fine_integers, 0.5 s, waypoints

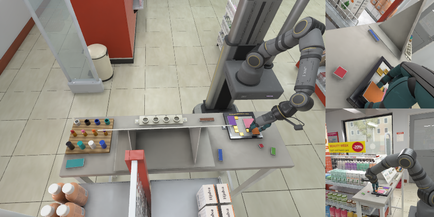R 466 -110 885, 0 0 -100, 3 -100 0, 19, tips 13 17 104, 12 61 105, 5 36 57. Base. Camera 879 -552 1631, -59 2 -81, 3 100 1
46571,-11026,88506,31391,418,-39,1912,1289,1705,10431,1234,6109,10507,526,3645,5714,0,0,0

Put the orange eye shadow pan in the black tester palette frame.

46591,-11040,88511,31402,304,-33,2066,1272,1550,10447,1250,6242,10531,524,3646,5703,0,37,-1
